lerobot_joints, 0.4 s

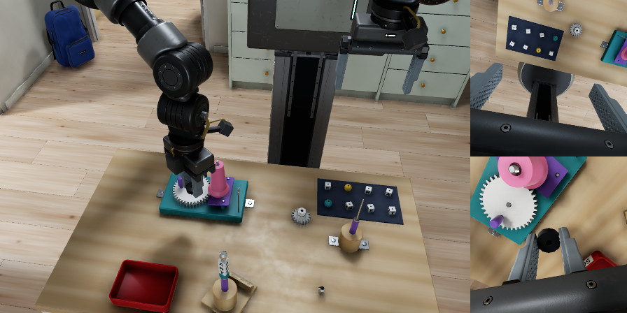R joints 110 28 -129 103 -58 11 -157, 526 -252 900, 0 0 -100, 66 75 0, 26. L joints 151 3 -137 110 -31 45 -164, 450 84 1140, 0 0 -100, 0 -100 0, 110. Torso joints 714. Base. Camera 1091 -86 1554, -71 -9 -70, -12 99 0
{"right_j1.pos": 110.4, "right_j2.pos": 28.1, "right_j3.pos": -129.4, "right_j4.pos": 103.3, "right_j5.pos": -57.6, "right_j6.pos": 11.1, "right_j7.pos": -156.7, "right_grip.pos": 24, "left_j1.pos": 151.3, "left_j2.pos": 2.9, "left_j3.pos": -136.6, "left_j4.pos": 110.3, "left_j5.pos": -31.0, "left_j6.pos": 45.3, "left_j7.pos": -164.2, "left_grip.pos": 100, "t1.pos": 714.2, "forward.pos": 0.0, "left.pos": 0.0, "turn_left.pos": 0.0}

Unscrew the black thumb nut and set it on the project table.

{"right_j1.pos": 99.9, "right_j2.pos": 27.1, "right_j3.pos": -130.6, "right_j4.pos": 88.5, "right_j5.pos": -53.9, "right_j6.pos": 9.7, "right_j7.pos": -153.1, "right_grip.pos": 20, "left_j1.pos": 151.3, "left_j2.pos": 2.9, "left_j3.pos": -136.6, "left_j4.pos": 110.4, "left_j5.pos": -31.0, "left_j6.pos": 45.3, "left_j7.pos": -164.2, "left_grip.pos": 100, "t1.pos": 714.2, "forward.pos": 0.0, "left.pos": 0.0, "turn_left.pos": 0.0}
